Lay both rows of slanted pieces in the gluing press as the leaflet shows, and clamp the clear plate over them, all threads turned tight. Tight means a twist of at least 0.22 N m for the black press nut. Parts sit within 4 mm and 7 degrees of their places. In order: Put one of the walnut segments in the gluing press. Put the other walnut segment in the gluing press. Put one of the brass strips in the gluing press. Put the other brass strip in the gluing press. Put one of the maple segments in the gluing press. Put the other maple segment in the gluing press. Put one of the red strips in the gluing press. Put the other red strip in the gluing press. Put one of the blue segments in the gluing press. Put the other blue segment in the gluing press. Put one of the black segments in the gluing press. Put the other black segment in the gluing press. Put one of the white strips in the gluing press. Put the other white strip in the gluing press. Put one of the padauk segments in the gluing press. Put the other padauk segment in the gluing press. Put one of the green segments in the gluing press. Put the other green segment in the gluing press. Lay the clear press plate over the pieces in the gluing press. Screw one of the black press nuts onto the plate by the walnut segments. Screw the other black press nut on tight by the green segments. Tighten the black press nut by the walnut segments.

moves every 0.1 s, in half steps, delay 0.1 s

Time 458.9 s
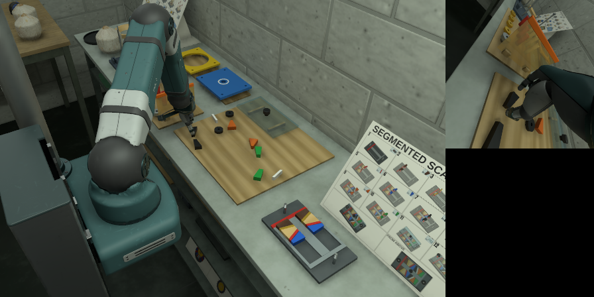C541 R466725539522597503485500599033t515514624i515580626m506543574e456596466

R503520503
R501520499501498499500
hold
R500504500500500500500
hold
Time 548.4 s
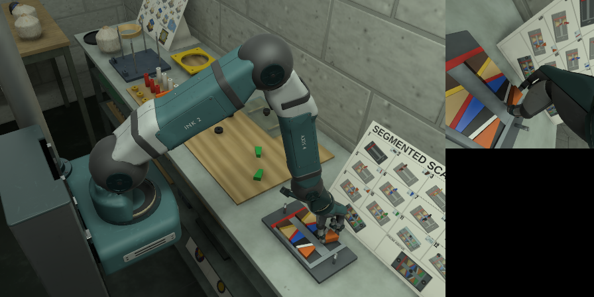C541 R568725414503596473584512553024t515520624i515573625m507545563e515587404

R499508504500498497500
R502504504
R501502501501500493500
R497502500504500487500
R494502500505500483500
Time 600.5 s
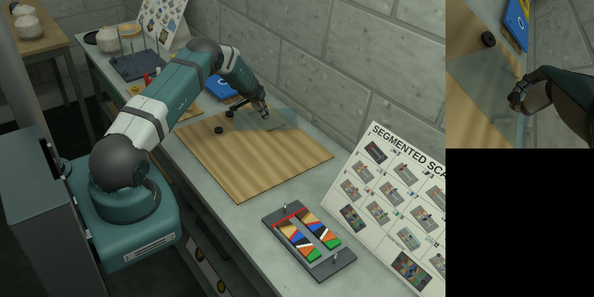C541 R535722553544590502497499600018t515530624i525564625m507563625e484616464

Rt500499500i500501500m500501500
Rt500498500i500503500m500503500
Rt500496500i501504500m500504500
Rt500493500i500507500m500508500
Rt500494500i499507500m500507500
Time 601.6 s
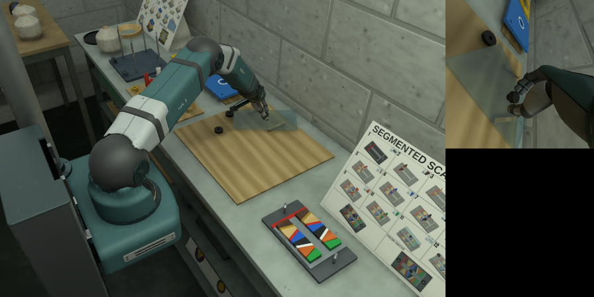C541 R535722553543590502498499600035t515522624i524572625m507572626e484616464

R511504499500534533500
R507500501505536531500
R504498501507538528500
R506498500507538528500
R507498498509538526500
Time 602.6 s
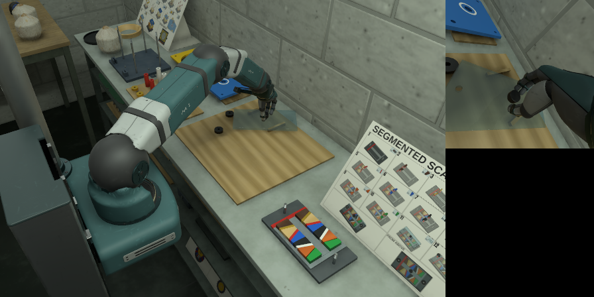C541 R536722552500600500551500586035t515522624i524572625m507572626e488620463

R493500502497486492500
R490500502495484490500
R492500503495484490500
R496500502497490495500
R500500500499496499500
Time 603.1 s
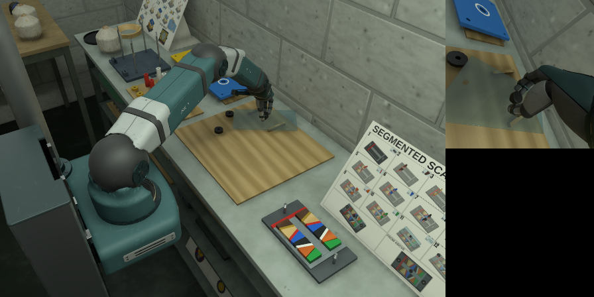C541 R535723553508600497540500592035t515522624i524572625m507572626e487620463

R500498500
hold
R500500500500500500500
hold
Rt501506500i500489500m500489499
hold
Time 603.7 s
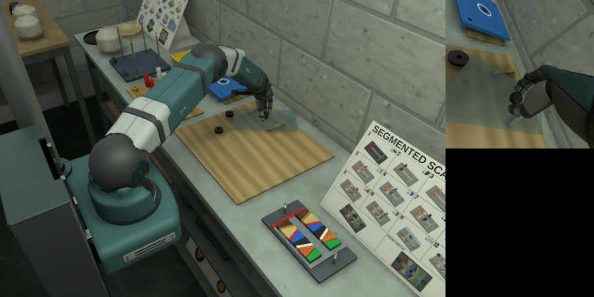C541 R535723553508600497540500592034t515522624i524571625m507572626e487620463

Ri500493500m500494500
Rt500501500i500501500m500501500
Rt501515496i499494498m499494497
Rt503529489i497486495m499486493
Rt504539482i497480492m499480490
Rt504537483m499482491
Ri497480492m498481491
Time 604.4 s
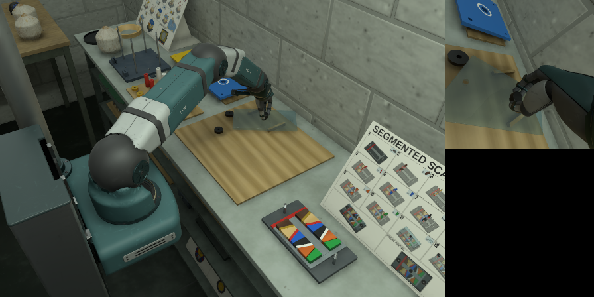C541 R535723553508600497540500592018t516530624i525562625m507563624e487620463

hold
Rt504535484i495482493m499481492
Rt505533485i495484494m501482492
R501498499501502501500t505531487i496486495m502483493
R501498499503508505500t505529488i497486495m501484493
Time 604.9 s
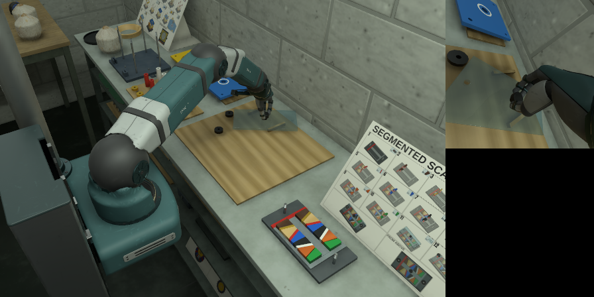C541 R535723553508600497540500592017t514530624i524561625m505563625e487620463

R503498497503512508500t504527489i497487495m500485493
R503498497503512508500t503521493i498489497m499489496
R503498500503512508500m500488495
R503500500503510505500t504523492i498488496m500487495
Rt504523492i497489496
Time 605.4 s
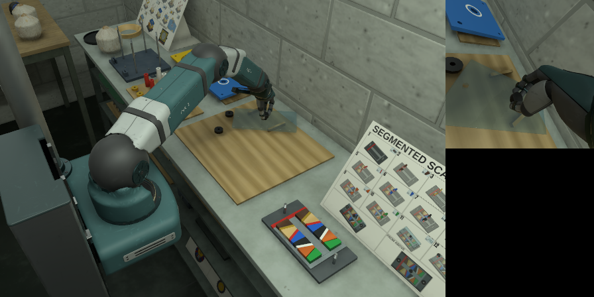C541 R535722553501600500549500587018t514529624i525561625m506563625e487620463

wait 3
Rt504525491i498488495
hold
hold
Rt505526490m500486494
Ri497487495
Rt505527490
hold
R499488499
R500466497
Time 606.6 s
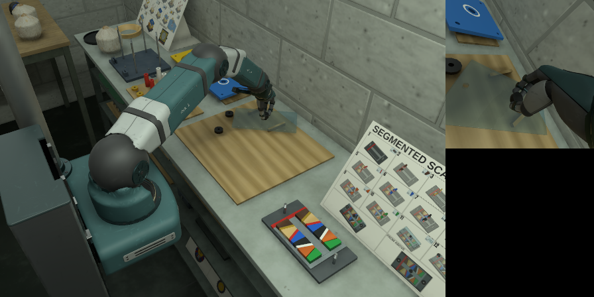C541 R535723553501600500550500587018t514529624i524561625m505563625e487620463

R499442486501502501500
R496432459501504501500
R492438431500506500500
R491462408499506501500
R493484397499508501500
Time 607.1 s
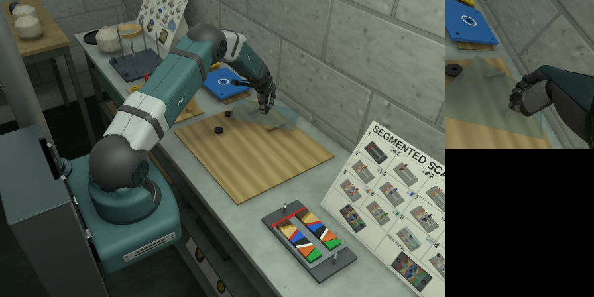C541 R534710545500600501552499585018t516529624i524562625m505563625e486603458

R495494394499510501500
R497496393499510501500
R499498390499510501500
R502498389499512501500t502527490
R504498391499514501500
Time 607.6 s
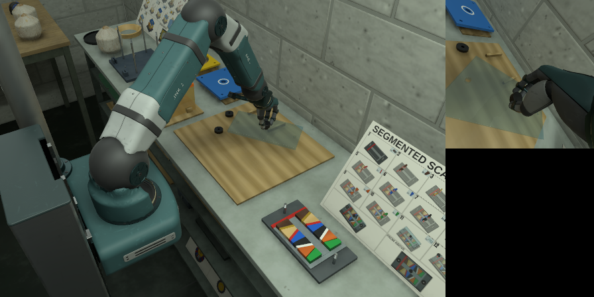C541 R532708516500600501560499580018t516529624i524562625m505563625e487586447

R507498391499514501500
R508498392499516501500
R512498393500518500500
R517500391500518500500
R518500390499520501500
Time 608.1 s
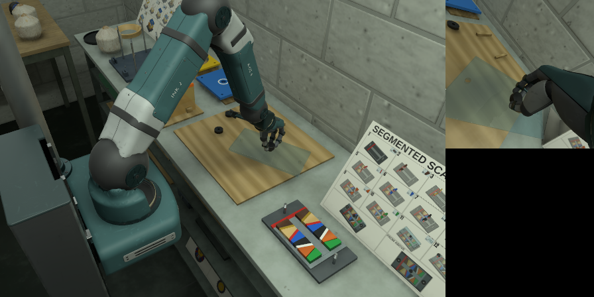C541 R534708488500600501571499571018t515529624i524561625m505563625e489577436

R521498393499522501500
R524498392499522501500
R527498392500524500500
R529498392500526500500
R534498390499526501500t501526490
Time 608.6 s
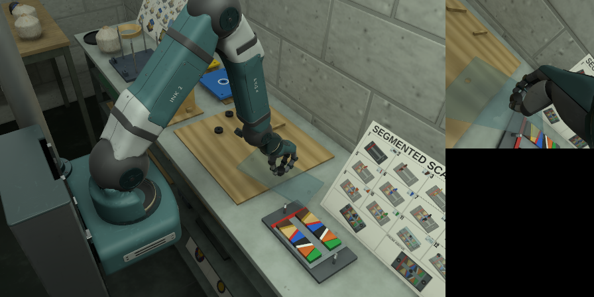C541 R538708459499600502584500555018t515529624i524561625m505563625e493572423

R538500392497526500500
R541500394499528499500
R542498398500528500500
R543500401500526500500
R538508416499522499500
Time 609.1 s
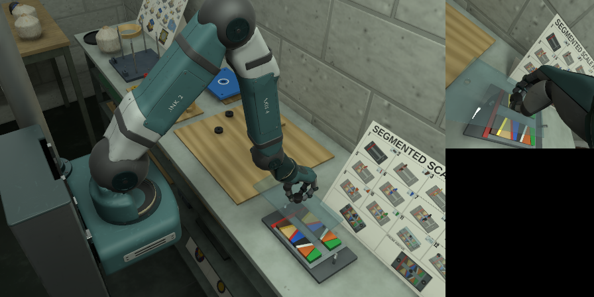C541 R548708432499600502595500532018t515529624i524561625m505563625e499571410

R528516439499514499500
R519516464497508500500
R509508484
R501500493500502500500
R500498497
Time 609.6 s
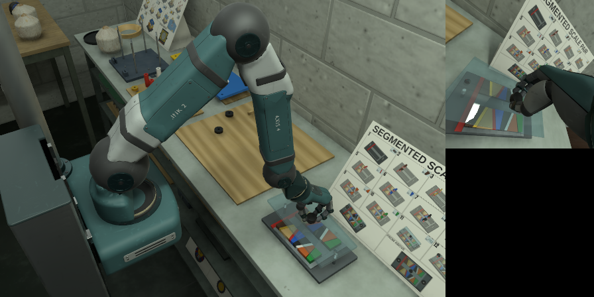C541 R554711419499600501598500520018t515529624i524561625m505563625e504574404

hold
hold
hold
hold
R500500500496492499500
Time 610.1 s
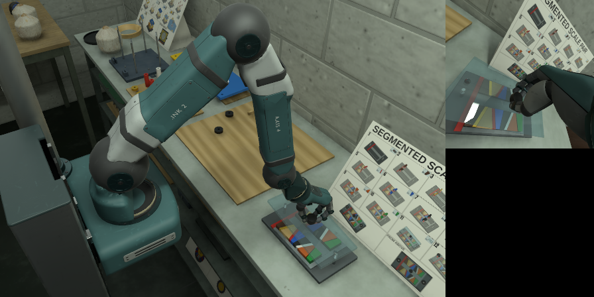C541 R554711419499600501598500520018t515529624i524561625m505563625e504574403

R500502503493488496500
R500504503494490497500
R500504500
hold
hold
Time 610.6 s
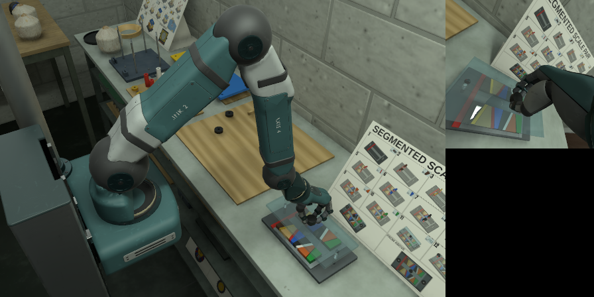C541 R554713419501600497597500526018t514529624i524561625m505563625e505575404

hold
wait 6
R499500499500502500500
R499504499
R500508500
R500508500500500500500
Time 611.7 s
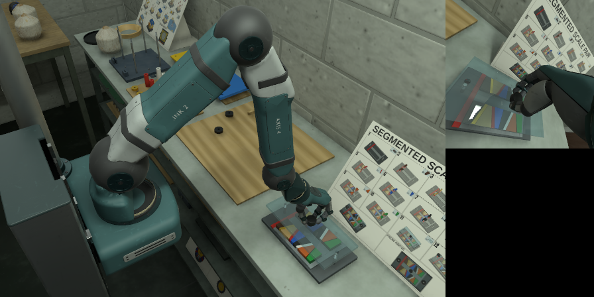C541 R554713419501600498597500525018t514529624i524561625m505563625e505575404

R500506500
R500506500
R500506500
R500508500
R500506500
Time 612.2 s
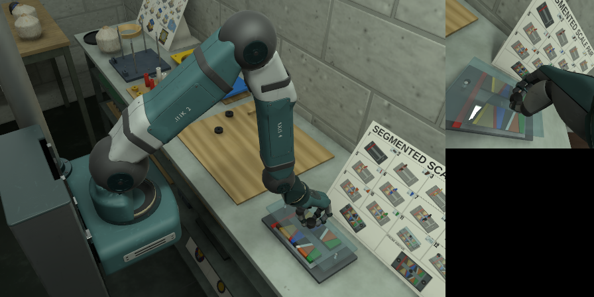C541 R554716419501600498597500525018t514529624i524561625m505563625e507578404

hold
hold
hold
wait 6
R500500497
R500504497
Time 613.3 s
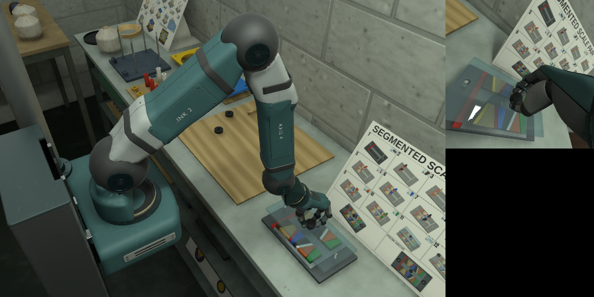C541 R554717419501600498597500525018t514529624i524561625m505563625e508578405

R501506499
R501508499
R500508500
R500508500
R501508499
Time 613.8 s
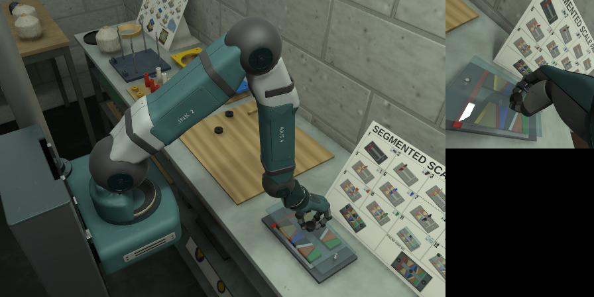C541 R554719419501600498597500525018t514529624i524561625m505563625e510580405

R500508497
R500506497
Rt501526490i497486494m501486493
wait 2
R500498500
Rt500528490m499487495
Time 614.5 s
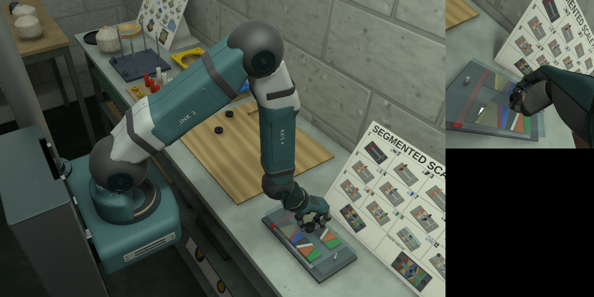C541 R554721419501600498597500525018t515529624i524561625m507563625e511582405

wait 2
R501500499t500517495i498491497m500492497
R501502499t500503499i500498499m500498499
Rt500498500i500502500m500502500
Rt500496500i500504500m500504500
Rt500493500i500508500m500508500
Rt500488500i500515500m500514500
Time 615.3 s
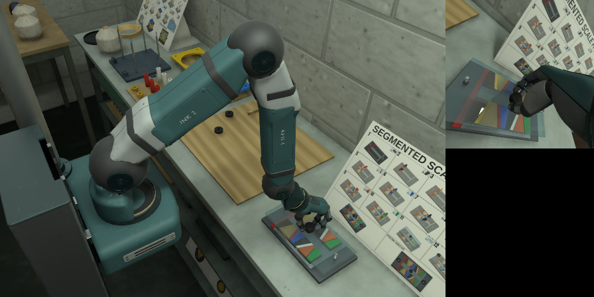C541 R554721419501600498597500525025t515525624i524565625m506565625e511582405

Rt500491500i500512501m500511500
Rt500495500
Ri499501500
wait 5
R500496500
R500492500
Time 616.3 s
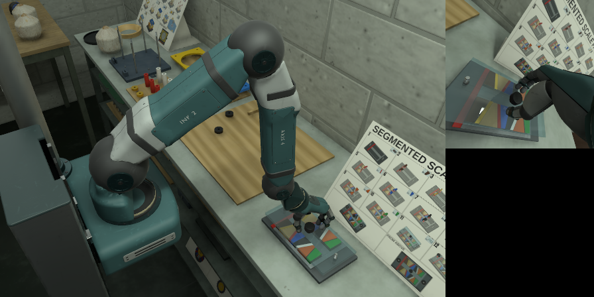C541 R554721419501600498597500525046t515516624i524577625m506578625e511582405

R499488499
R499480499
R500478500
R500488500
hold
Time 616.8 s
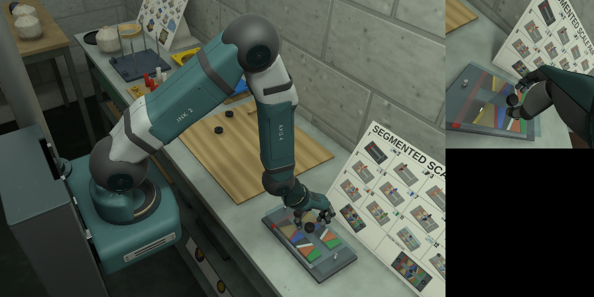C541 R554717419501600498597500525046t515516624i524577625m506578625e508578404

hold
hold
hold
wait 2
R485482519500494500500
R470468543500488500500
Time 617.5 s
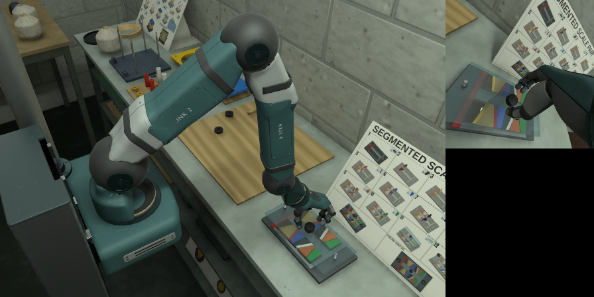C541 R554717419501600498597500525046t515516624i524577625m506578625e508578404

R449474572500480500500
R435488597500472500500
R428496613500466500500
R426500619501464501500
R422500623501464501500
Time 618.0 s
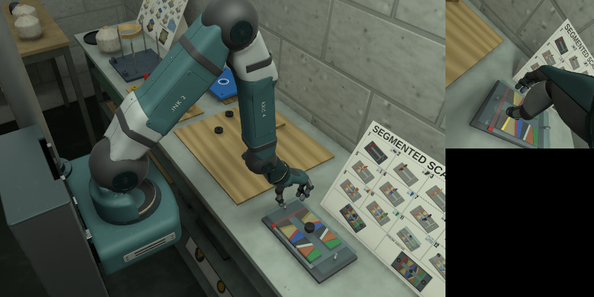C541 R541712438502600498589499545046t515516624i524577625m506578625e499573415

R425500626501464501500
R426500627501466501500
R428502629501466501500
R429500630501468501500
R429500630501468501500
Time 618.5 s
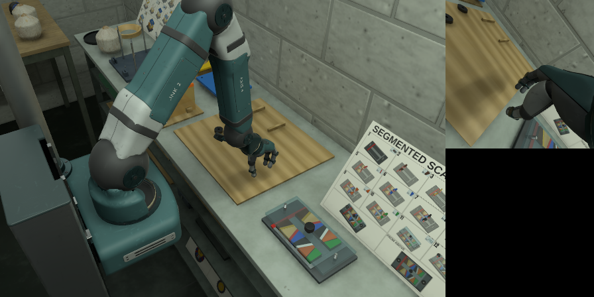C541 R522712471502600499570500572046t515516624i524577625m506578625e488574432

R431500631501470501500
R432500633501472501500
R435500633501476501500
R438500632501478501500
R441500635501478501500
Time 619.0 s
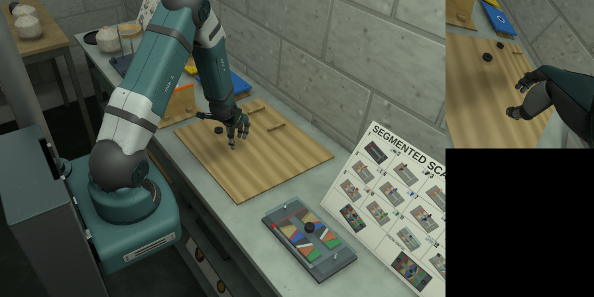C541 R506712505501600499548500588046t515516624i524577625m506578625e477579447

R444506632501480501500
R450524619501484501500
R459546600503488500500
R474560565503492500500
R486562531
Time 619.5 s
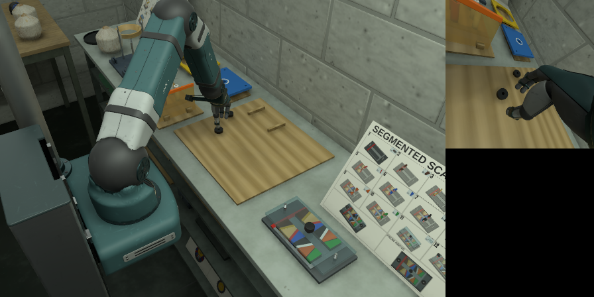C541 R493717537500600499533501594046t515516624i524577625m506578625e470592460

R495540509
hold
R500502500
hold
hold
